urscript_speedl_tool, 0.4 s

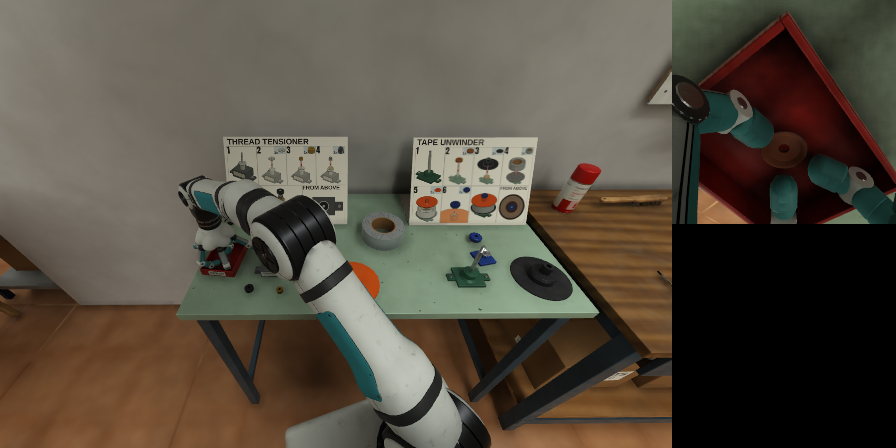R -341 636 553, 0 100 0, -12 0 -99, 32, tips 0 -24 132, 110 -35 132, 14 19 132, -14 19 132, -110 -36 132. Base. Head -17 41. Camera 645, 0 66 75, 100 0 0

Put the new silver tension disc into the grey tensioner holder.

speedl(in_tool([0.023, -0.005, -0.067, 0.02, 0.00, 0.07]), a=5)
rq_move(202)
set_thumb([0.000, 0.000, 0.000])
set_index([0.003, -0.002, -0.004])
set_middle([0.000, 0.001, 0.002])
set_ring([0.000, 0.000, 0.000])
set_little([-0.004, -0.001, -0.004])
set_base([0.000, 0.000, 0.000])
set_head([0.00, 0.00])
